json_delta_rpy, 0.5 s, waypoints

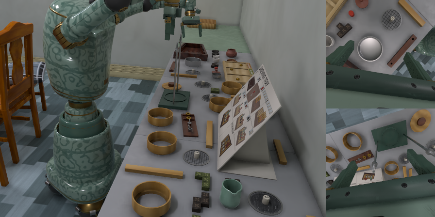R 500 -95 342, 0 0 -100, 0 100 0, 110. L 546 565 209, 21 -35 -91, -86 -50 -1, 110. Base. Camera 701 -1390 618, -15 89 -44, 98 18 4

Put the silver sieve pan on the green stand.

{"right": {"position": {"x": -0.4, "y": -0.2, "z": 0.4}}, "left": {"position": {"x": -5.2, "y": 4.3, "z": -0.1}, "rotation": {"roll": 0.6, "pitch": 1.4, "yaw": -0.5}}}
